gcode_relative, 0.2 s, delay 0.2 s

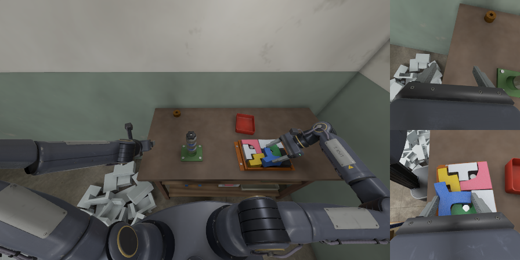R 335 -462 77, 9 63 -77, 99 -15 0, 79. L 472 178 117, 64 -3 -77, -5 -100 0, 90. Camera 47 -14 700, 63 -10 -77, -17 -99 0

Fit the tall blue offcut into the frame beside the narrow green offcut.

T1 G91 G1 X-0.2 Y0.2 Z-5.7 A-0.2 B-0.5 C0.0 S78.7
